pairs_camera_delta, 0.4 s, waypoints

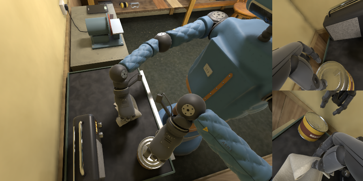R -32 124 614, -3 56 83, 25 81 -54, 0, tips 15 38 124, 24 56 125, 6 45 64, -14 43 57. L 66 209 472, -4 53 85, 58 -68 45, 28, tips 17 -16 123, 26 -77 125, 6 -44 75, -13 -41 67. Camera 670, 4 -54 -84

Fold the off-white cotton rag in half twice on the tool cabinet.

R: position x=+0 y=-2 z=+1 rotation rx=-0.4 ry=+0.0 rz=-0.1 grip=+1 thumb thumb_x=+3 thumb_y=+16 thumb_z=-5 index index_x=-1 index_y=-15 index_z=-6 middle middle_x=+0 middle_y=+0 middle_z=+0 ring ring_x=+0 ring_y=-1 ring_z=+1 | L: position x=+0 y=+0 z=+0 grip=-1 thumb thumb_x=+0 thumb_y=+0 thumb_z=+0 index index_x=+1 index_y=-1 index_z=+0 middle middle_x=+0 middle_y=+0 middle_z=+0 ring ring_x=+0 ring_y=+0 ring_z=+0
